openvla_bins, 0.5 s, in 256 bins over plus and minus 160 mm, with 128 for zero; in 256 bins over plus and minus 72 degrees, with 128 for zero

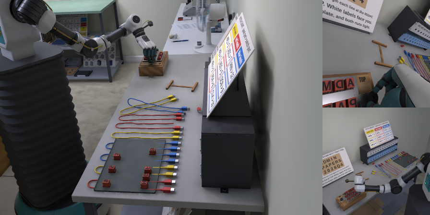R -57 -263 1826, 6 87 49, 66 33 -68, 10, tips 16 29 124, 15 63 125, 7 45 63, -10 42 56, -22 42 51. Base. Camera 1570, -7 -87 -48

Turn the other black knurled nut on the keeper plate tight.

128 128 128 130 156 143 0 128 128 128 128 128 128 128 128 128 128 128 128 128 128 128 128 128 128
